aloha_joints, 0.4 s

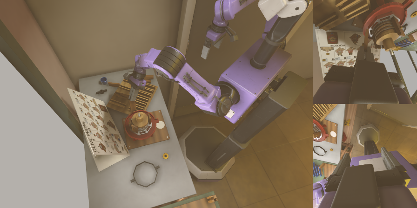R joints 156 14 78 107 4 -100 111, 259 40 432, 0 0 -100, 0 -100 0, 94. L joints 143 24 9 108 -43 -86 -37, 448 405 197, -18 59 -79, -95 10 29, 8. Torso joints 799. Base. Camera -37 732 1085, 35 -38 -86, -71 -70 2
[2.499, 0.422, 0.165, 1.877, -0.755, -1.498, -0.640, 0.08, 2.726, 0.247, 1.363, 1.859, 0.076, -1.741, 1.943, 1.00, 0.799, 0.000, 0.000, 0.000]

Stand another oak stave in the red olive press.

[2.716, 0.570, -0.003, 1.990, -0.806, -1.374, -0.507, 0.00, 2.727, 0.245, 1.364, 1.859, 0.076, -1.741, 1.944, 1.00, 0.799, 0.000, 0.000, 0.000]
